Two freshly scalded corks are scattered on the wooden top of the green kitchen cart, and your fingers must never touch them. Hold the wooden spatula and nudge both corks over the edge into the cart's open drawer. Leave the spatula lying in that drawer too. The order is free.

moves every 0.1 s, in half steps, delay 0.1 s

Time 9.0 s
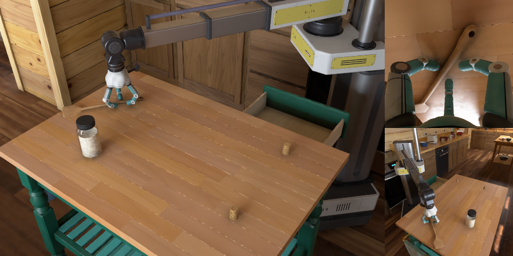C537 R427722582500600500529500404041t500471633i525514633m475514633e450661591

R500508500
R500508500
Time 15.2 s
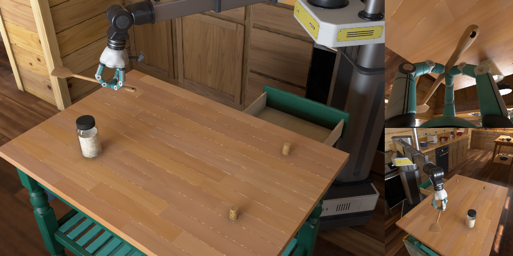C537 R425691559476597490476484404004t500483632i505504632m495505632e462632576

R511478392461558516500
R517474390459554512500
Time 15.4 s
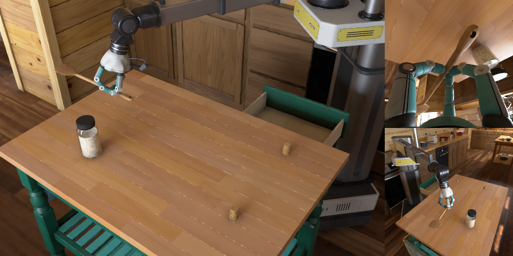C537 R425689548468593485457471414004t500483632i505504632m495505632e467632569

R521472389457552509500
R525472389456548505500
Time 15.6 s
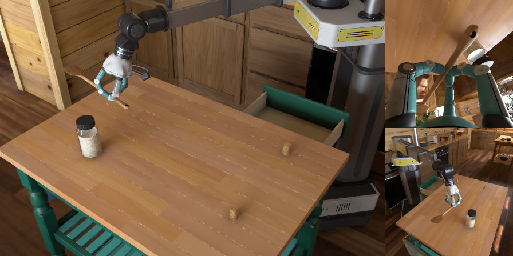C537 R427687536460589479443458429004t500483632i505504632m495505632e473632562

R531472388456544503500
R535472388454540499500
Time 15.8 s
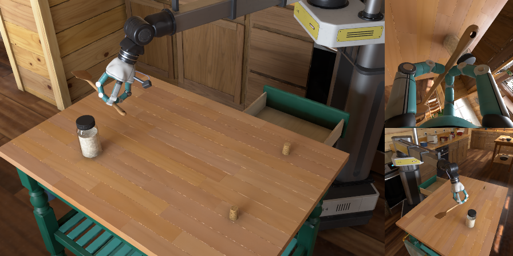C537 R429684524454584473433447448004t500483632i505504632m495505632e478632555

R539472389453536497500
R543472393455534493500
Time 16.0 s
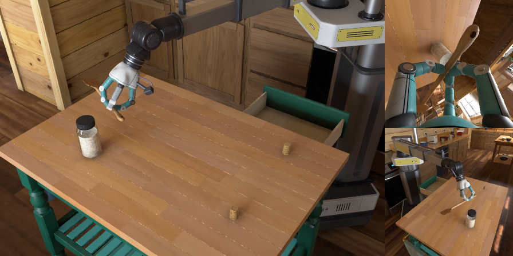C537 R432681512449580467427440468004t500483632i505504632m495505632e484632548

R547474395457530490500
R549476394461528488500
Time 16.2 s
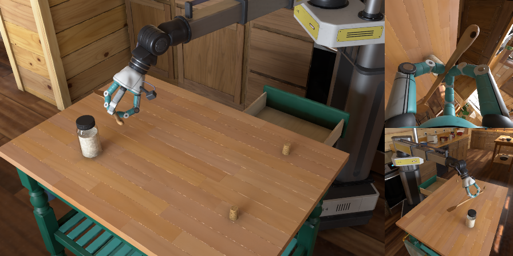C537 R437678500447575461423438487004t500483632i505504632m495505632e489632541

R553478394463524488500
R557480395462522486500
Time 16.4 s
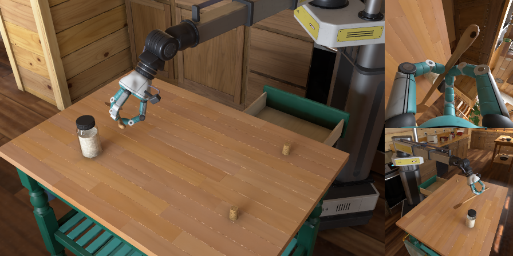C537 R442676489445571456420441504004t500483632i505504632m495505632e494632534

R562484399464520484500
R566490403468518481500
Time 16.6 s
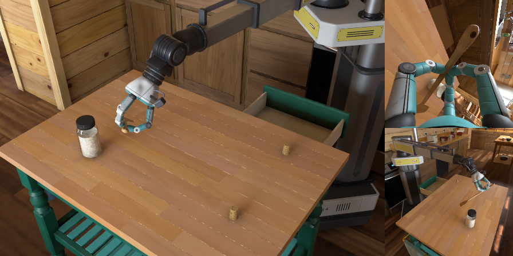C537 R448673478445568451418446519004t500483632i505504632m495505632e499632526

R570492404474516479500
R573496406476514478500
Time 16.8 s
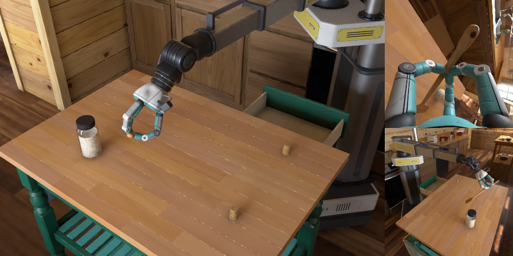C537 R455672467446565447416455530004t500483631i505504632m495505632e505632519

R573498406480512478500
R575500406482510480500
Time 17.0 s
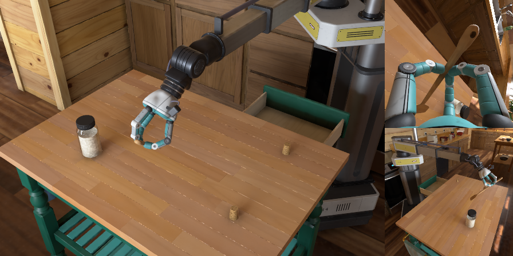C537 R463672457448565444415465538004t500483631i505504632m495505632e510632511

R575500408484508482500
R575500408486506483500
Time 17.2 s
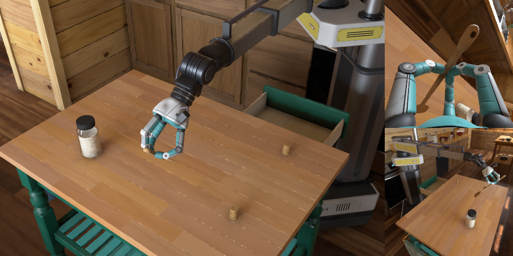C537 R470672447451565442414474544004t500483631i505504632m495505632e516632503

R575500408488502485500
R577500408493496491500
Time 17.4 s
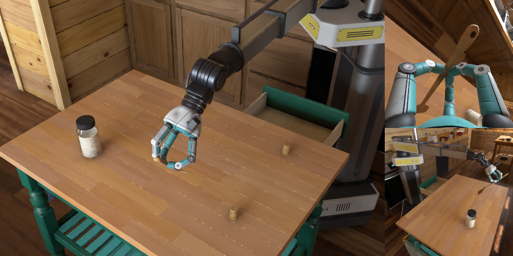C537 R478672437453565440414482547004t500483631i505504632m495505632e521632495

R577500408495494494500
R577498410498492496500
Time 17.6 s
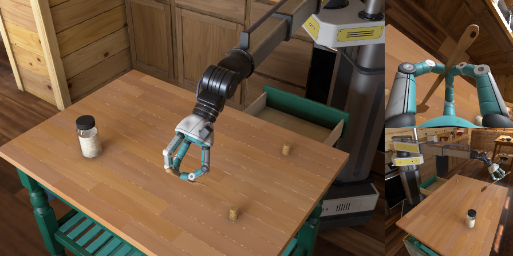C537 R487672427456565437413487547004t500483631i505504632m495505632e526632487

R577500410500488498500
R572500416500488500500
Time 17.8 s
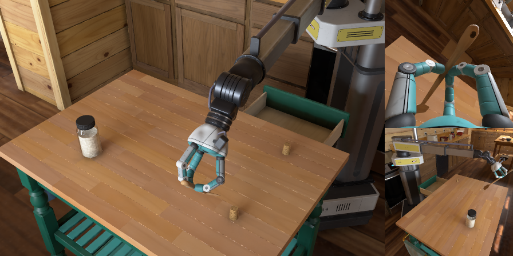C537 R495672417459565436411488545004t500483631i505504632m495505632e532632479

R563498425500490500500
R547498445
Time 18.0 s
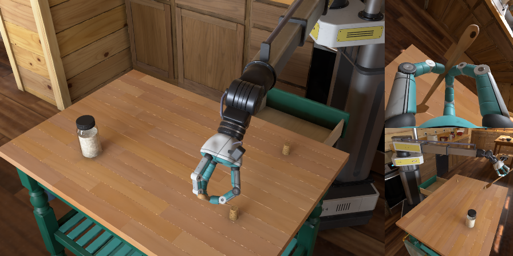C537 R504672406462565434409488540004t500483631i505504632m495505632e540632468

R530498465500496500500
R514500484500496500500
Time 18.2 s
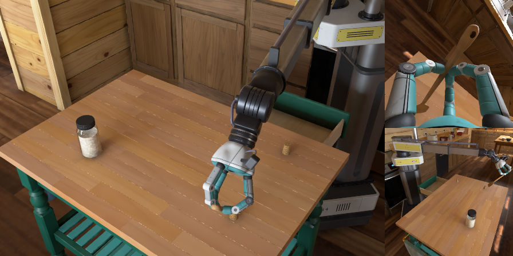C537 R509672401463565433409488539004t500483631i505504632m495505632e542632465

hold
hold
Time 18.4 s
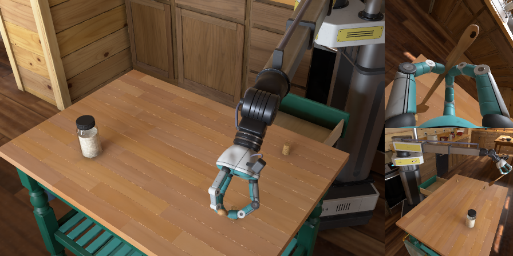C537 R510672399464565433408488538004t500483631i505504632m495505632e543632464

hold
hold
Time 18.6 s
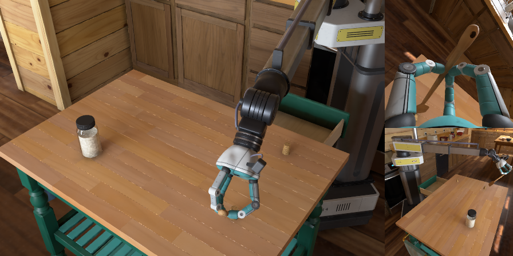C537 R510672400464565433408488537004t500483631i505504632m495505632e542632464

R498504500
R498518500e500518500
R500534500e500534500
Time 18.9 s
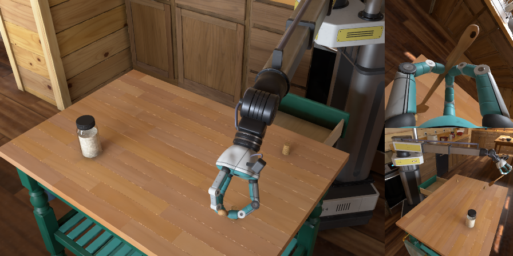C537 R510672400464565432408488537004t500483631i505504632m495505632e542632464

R500544500e502542500
R500540500e502540500
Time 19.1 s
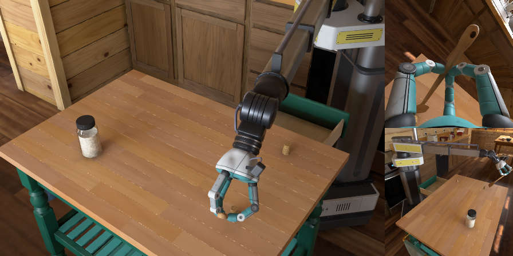C537 R510675400464565432408488537004t500483631i505504632m495505632e542636464

R500526502e500526500
hold
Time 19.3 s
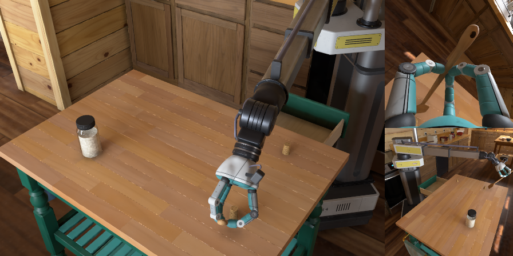C537 R510680399464565432408488537004t500483631i505504632m495505632e542640464

hold
R500498500
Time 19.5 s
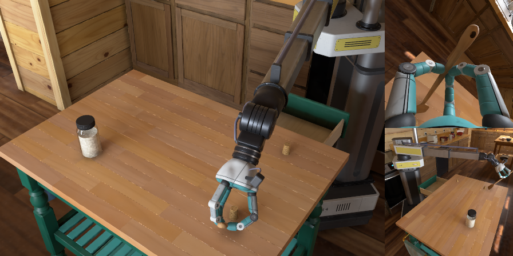C537 R510681400464564432408488537004t500483631i505504632m495505632e542641464

hold
hold
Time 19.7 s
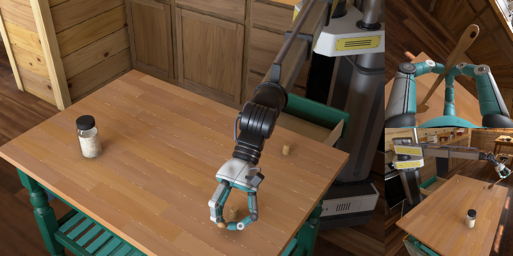C537 R510681400464565432408488537004t500483631i505504632m495505632e542641464

R501500508
R502500518502502500500
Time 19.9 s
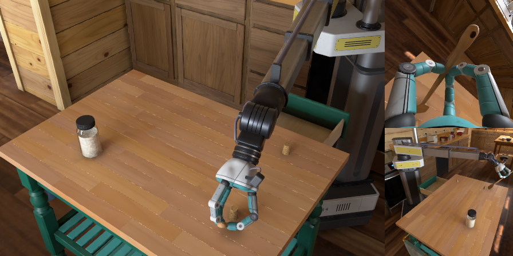C537 R510681400464565432408488537004t500483631i505504632m495505632e542641464

R503502528
R506500534
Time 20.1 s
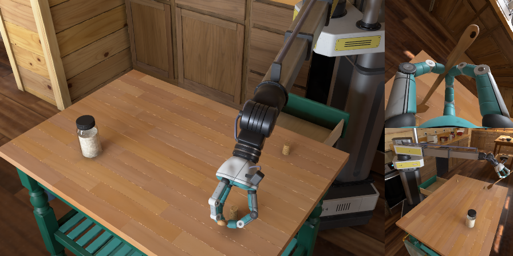C537 R510681402464565433408488538004t500483631i505504632m495505632e543641466

R506500538
R509500543
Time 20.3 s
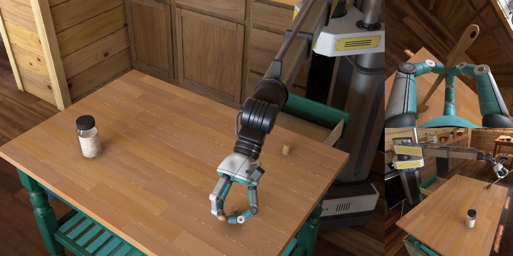C537 R511681407464565433408488538004t500483631i505504632m495505632e544641471

R512500553
R515500563
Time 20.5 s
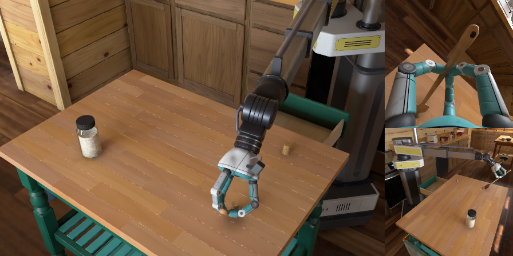C537 R512681410464565433408488538004t500483631i505504632m495505632e544641473

R517500571
R518500575
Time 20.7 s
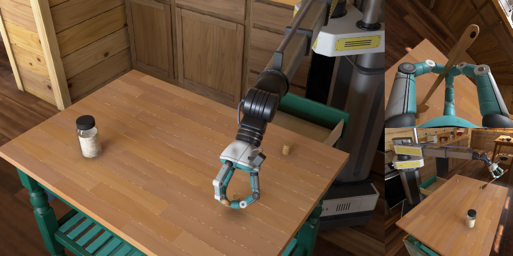C537 R513681417464565433408488538004t500483631i505504632m495505632e546641479

R518500575
R518500575
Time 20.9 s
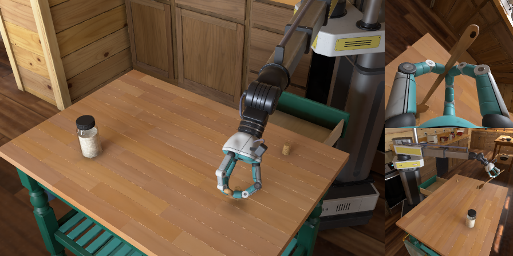C537 R515681425464565433408488538004t500483631i505504632m495505632e548641487

R518500575
R518500577
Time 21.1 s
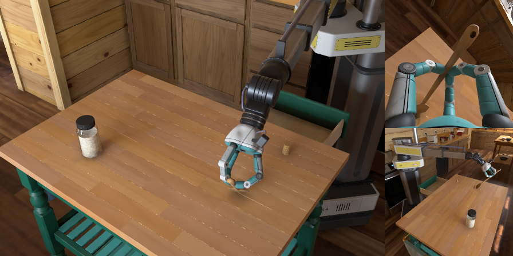C537 R517681433464565433408488538004t500483631i505504632m495505632e550641495

R516500577
R516500577
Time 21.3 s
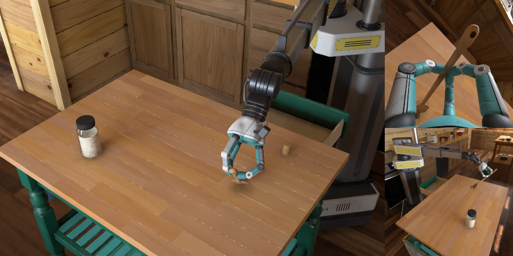C537 R519681441464565433408488538004t500483631i505504632m495505632e552641503

R518500575502500502500
R518500575
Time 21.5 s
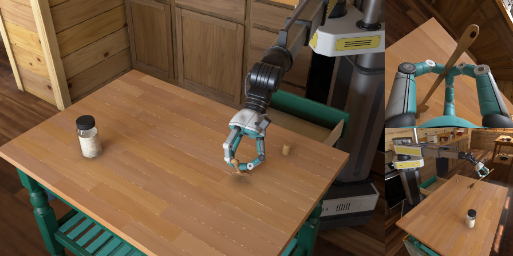C537 R521681449464565433408488538004t500483631i505504632m495505632e554641511

R518500575
R516500573
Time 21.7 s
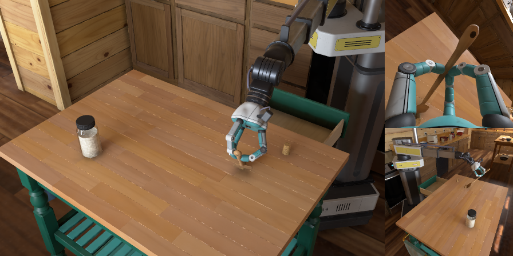C537 R523681459463565433408487538004t500483631i505504632m495505632e557641522

R514500561
R511500545
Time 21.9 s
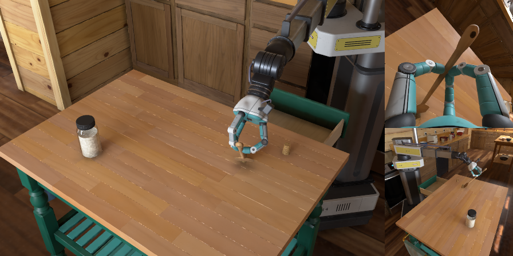C537 R524681464463565433408487538004t500483631i505504632m495505632e558641526

R504500524
R501500508
